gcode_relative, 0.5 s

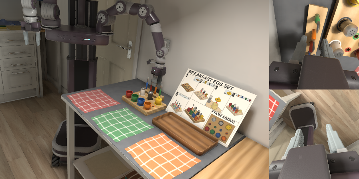R 327 -221 1116, 0 1 -100, 0 -100 -1, 55. L 297 567 904, 0 0 -100, 61 -80 0, 35. Base. Camera 1655 275 1474, -90 10 -42, 6 99 11

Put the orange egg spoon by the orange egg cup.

T1 G91 G1 X-0.1 Y0.4 Z0.1
T2 G91 G1 X-0.8 Y0.6 Z-24.4 A-0.3 B0.2 C0.0 S24.6
